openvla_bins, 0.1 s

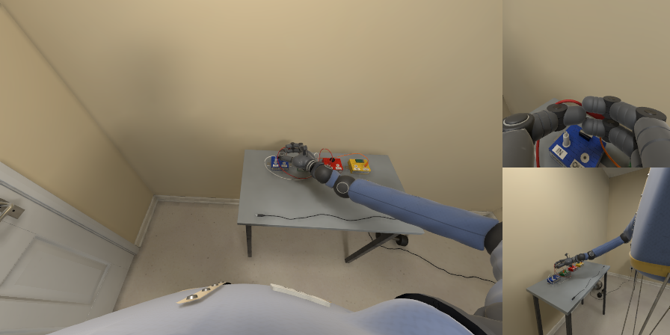R 180 -98 1019, -47 -48 75, 87 -38 30, 0, tips 0 -12 159, 15 4 160, -15 5 158. Base. Camera 904, -1 -60 -80

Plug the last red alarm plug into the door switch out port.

130 134 137 135 134 142 0 128 128 128 128 128 128 128 128 128 128 128 128
